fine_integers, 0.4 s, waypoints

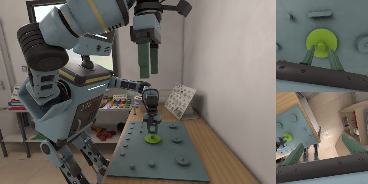R 569 -348 494, 0 0 -100, 0 -100 0, 110. L 479 106 68, 0 0 -100, 99 -12 0, 40. Base. Camera 644 -705 517, -29 93 -21, 96 29 -4
56892,-34840,49355,31409,3,60,11000,47905,10608,6850,-23456,-20887,-26,3990,0,0,0

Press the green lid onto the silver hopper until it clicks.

56896,-34840,49372,31409,1,58,11000,47874,10510,3371,-23455,-20878,-21,3990,0,3,0
